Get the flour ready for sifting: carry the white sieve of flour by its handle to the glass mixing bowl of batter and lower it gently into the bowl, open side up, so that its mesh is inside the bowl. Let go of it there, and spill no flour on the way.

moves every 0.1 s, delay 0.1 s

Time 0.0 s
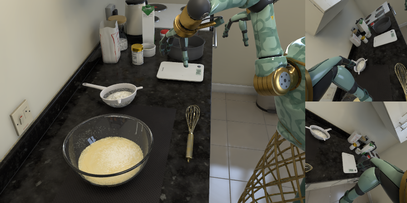C535 R574598492500600500443500582081t513490603i518589604m503590605e637555501 L517592444500600500557500418081t513510603i518411604m503411605e574551450

R502500500 L502500500
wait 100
L497502502501499501500
L491505505502498502500
L483509508503496504500
L476512512504495505500
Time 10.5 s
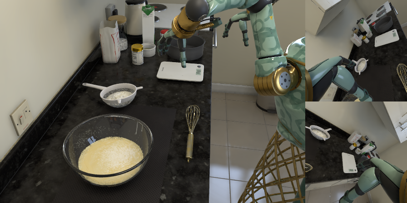C535 R575598492500600500443500582081t513490603i518589604m503590605e637555501 L514594446498600502559503419081t513510603i518411604m503411605e572552451

L469516516506494506500
L464518518507493508500
L463518518507492508500
L463518519507492508500
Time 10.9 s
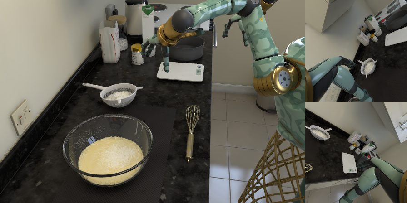C535 R574598492500600500443500582081t513490603i518589604m503590605e637555501 L498601454489599510565515426081t513510603i518411604m503410605e564557453

L463519519508492509500
L463519519508492509500
L462519519507492508500
L462520519507492508500
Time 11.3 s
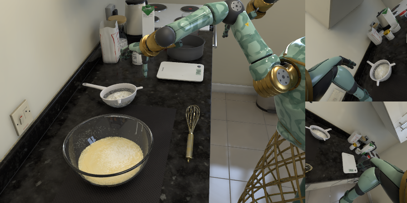C535 R574598492500600500443500582081t513490603i518589604m503590605e638555501 L481610463477595519571530436081t513510603i518411604m503410605e555564455

L463522519507492508500
L465524519506493508500
L467526518505494507500
L470529516504495505500
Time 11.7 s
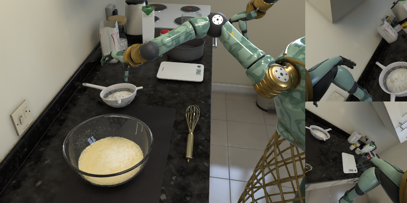C535 R574598492500600500443500582081t513490603i518589604m503590605e638555501 L464620471465591524574542447081t513510603i518411604m503410605e545577456

L476529513503497503500
L482526509502499502500
L489519506
L495512504
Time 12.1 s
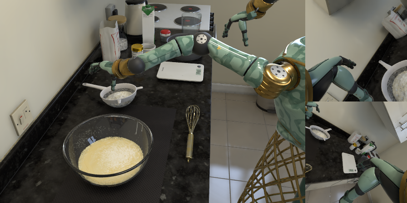C535 R574598492500600500443500582081t513490603i518589604m503590605e638555501 L452632477462589525574546452081t513510603i518411604m503410605e538589453

L500505502
hold
hold
hold
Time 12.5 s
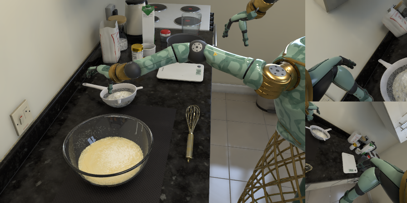C535 R574598492500600500443500582081t513490603i518589604m503590605e638555501 L451634478461588526574547452081t513510603i518411604m503410605e537591452

hold
hold
L504500499
L506499498
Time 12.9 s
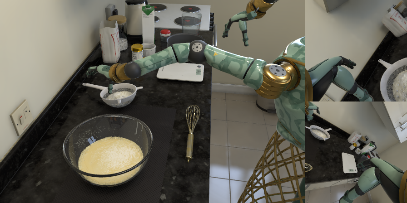C535 R574598492501600500443500582081t513490603i518589604m503590605e638555501 L451634478461588526574547452081t513510603i518411604m503410605e537591452

L507499498
hold
hold
hold
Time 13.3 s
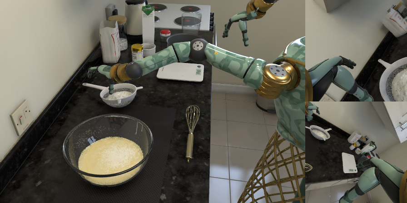C535 R574598492500600500443500582081t513490603i518589604m503590605e638555501 L452634477461588526574547452081t513510603i518411604m503410605e537590453

hold
hold
hold
hold
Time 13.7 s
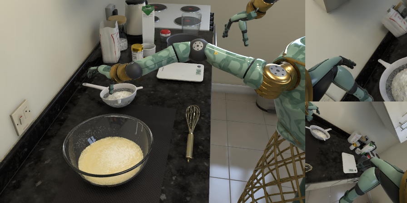C535 R574598492501600500443500582081t513490603i518589604m503590605e638555501 L452634477461588526574547452081t513510603i518411604m503410605e537590453

hold
hold
hold
hold
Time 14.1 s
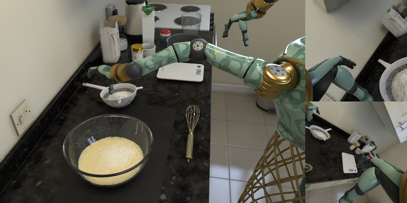C535 R574598492500600500443500582081t513490603i518589604m503590605e638555501 L452634477461588526574547452081t513510603i518411604m503410605e537590453

hold
hold
hold
hold
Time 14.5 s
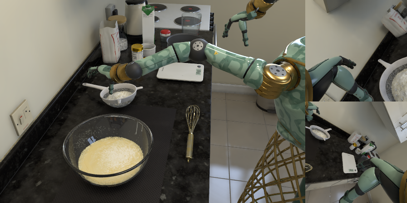C535 R574598492500600500443500582081t513490603i518589604m503590605e638555501 L452634477461588526574547452081t513510603i518411604m503410605e537590453

hold
hold
hold
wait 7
L503506500
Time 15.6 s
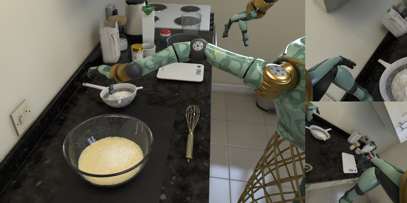C535 R574598492500600500443500582081t513490603i518589604m503590605e638555501 L452634477461588526574547452081t513510603i518411604m503410605e537590453

L502514500
L501523499
L502528500
L505527501499501499500
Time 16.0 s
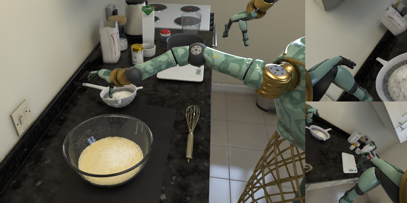C535 R574598492500600500443500582081t513490603i518589604m503590605e638555501 L451642478461588526574547452081t513510603i518411604m503410605e536597452

L509522501498502498500
L514512501
L517504502499501498500e506500510
L518501502499499498500
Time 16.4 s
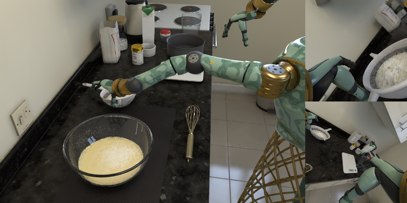C535 R574598492501600500443500582081t513490603i518589604m503590605e638555501 L454650478463590525574544450081t513510603i518411604m503410605e537599454

L519501501499497499500
L521502501500496499500
L522503502500494499500
L522503505500493500500
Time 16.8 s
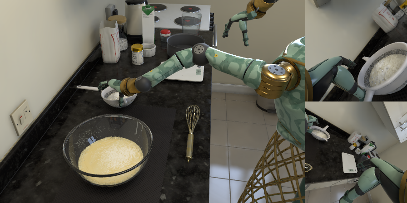C535 R575598492501600500443500582081t513490603i518589604m503590605e638555501 L462651479464590522577543453081t513510603i518411604m503410605e543595462

L523503508500493500500
L523503511499493500500
L522503514499492500500
L519503516500492500500
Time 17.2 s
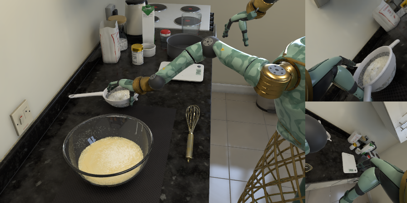C535 R574598492501600500443500582081t513490603i518589604m503590605e638555501 L471653483461590518582543462081t513510603i518411604m503410605e553595471

L517504517500492499500
L514504519500492499500
L511503521500492500500
L508503522500492501500
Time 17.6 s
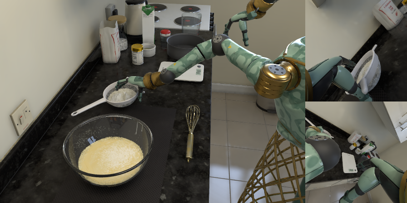C535 R574598492501600500443500582081t513490603i518589604m503590605e637555501 L477655491460591513586542473081t513510603i518411604m503410605e562597475

L505503523500492500500
L502503523500493500500
L499502521501494501500
L498501519501496502500
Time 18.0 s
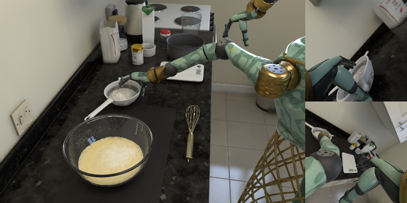C535 R574598492500600500443500582081t513490603i518589604m503590605e637555501 L478656502458591508589542483081t513510603i518411604m503410605e563604476

L498500516500499503500
L499495514500501503500
L500487512501501503500
L501474504
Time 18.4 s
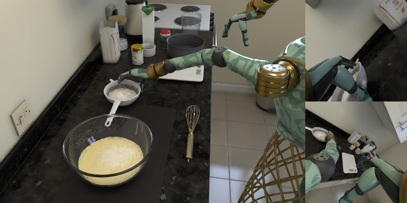C535 R574598492501600500443500582081t513490603i518589604m503590605e638555501 L476655509455589507588545485081t513510603i518411604m503410605e561607475

L502466493502500501500
L498474474504499500500
L493487457506499500500
L489495448506499500500
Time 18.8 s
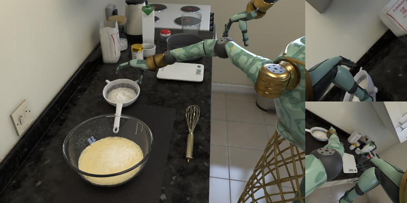C535 R575598492500600500443500582081t513490603i518589604m503590605e638555501 L474644503454588511587547487081t513510603i518411604m503410605e563595476

L487498447506498499500
L487498448506498499500e478487485
L489498450506498499500e478491484
L491498456505498499500
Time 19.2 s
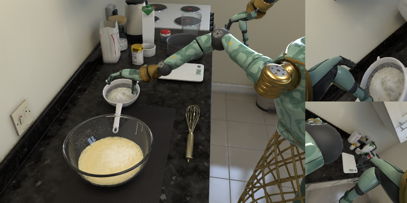C535 R574598492501600500443500582081t513490603i518589604m503590605e637555501 L468643480455587519588547494081t513510603i518411604m503410605e554588470

L493498463504498499500
L495498472503499500500
L497498482502499500500
L500499491501499500500
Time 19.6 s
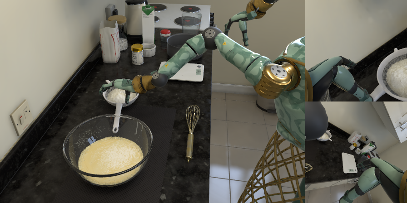C535 R574598492500600500443500582081t513490603i518589604m503590605e638555501 L464643466456586523589546498081t513510603i518411604m503410605e548585463

hold
hold
hold
hold
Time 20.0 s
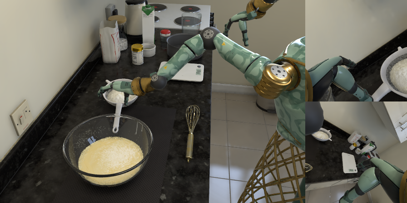C535 R574598492500600500443500582081t513490603i518589604m503590605e638555501 L464643465456586524589546499081t513510603i518411604m503410605e547585463

hold
L501499499
L500499500
hold
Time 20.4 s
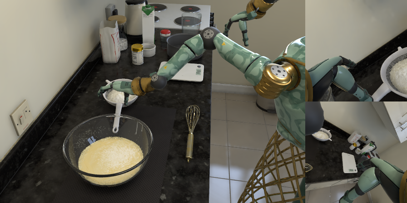C535 R574598492500600500443500582081t513490603i518589604m503590605e638555501 L464643465456586524589546499081t513510603i518411604m503410605e547585463

hold
hold
hold
L502499499
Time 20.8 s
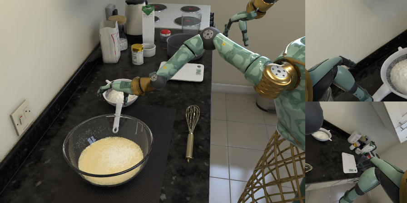C535 R574598492500600500443500582081t513490603i518589604m503590605e638555501 L464643465456586524589546499081t513510603i518411604m503410605e547585463

hold
Lt501500500
Lt517490502i501494498m500497500
Lt542465496i502486493m500488497
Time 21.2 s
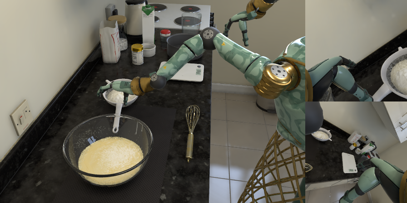C535 R574598492500600500443500582081t513490603i518589604m503590605e638555501 L464643465456586524589546499081t513510603i518411604m503410605e547585463

Lt550439481i504474483m500476492
Lt531424465i504475481m500468484
Lt497430462
Lm500485489
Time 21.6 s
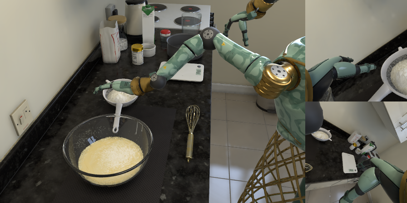C535 R574598492500600500443500582081t513490603i518589604m503590605e638555501 L464643465456586524589546499049t567446582i521387590m503382595e547585463

Lt484480489m500493494
Lt491495499i500505503m501500500
Lt499500500i498524509m500518510
Lt502502502i498540505m501541513
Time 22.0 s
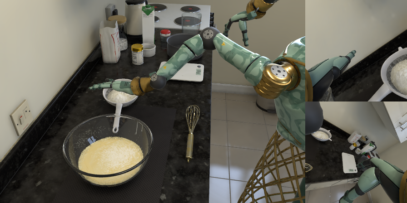C535 R574598492500600500443500582081t513490603i518589604m503590605e638555501 L464643465456586524589546499022t549415565i522387590m504374588e547585463

Lt503503502i498540497m500548504
Lt504504502m500536498
hold
Li500504497m500508496
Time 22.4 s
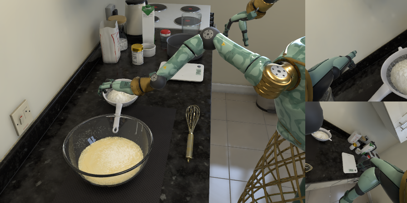C535 R574598492500600500443500582081t513490603i518589604m503590605e638555501 L464643465456586524589546499000t552418567i520430591m504424596e547585463

hold
hold
hold
hold
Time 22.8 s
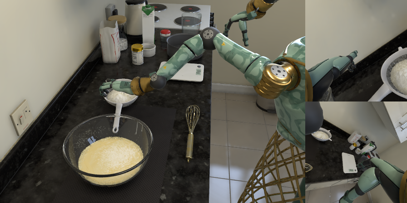C535 R574598492500600500443500582081t513490603i518589604m503590605e638555501 L464643465456586524589546499000t554420567i520432588m504429593e547585463

hold
hold
hold
hold
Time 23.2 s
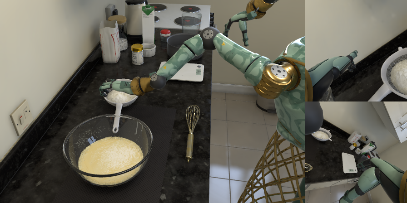C535 R574598492500600500443500582081t513490603i518589604m503590605e638555501 L464643465456586524589546499000t554420567i520432588m504429593e547585463

hold
hold
hold
hold
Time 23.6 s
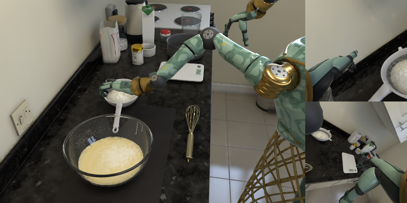C535 R574598492500600500443500582081t513490603i518589604m503590605e638555501 L464643465456586524589546499000t554420567i520432588m504429593e547585463

hold
hold
hold
hold
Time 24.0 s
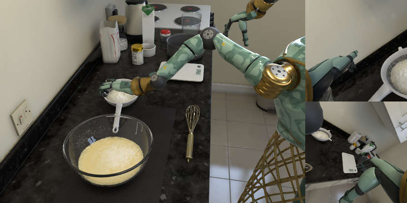C535 R574598492500600500443500582081t513490603i518589604m503590605e638555501 L464643465456586524589546499000t554420567i520432588m504429593e547585463

hold
hold
hold
hold
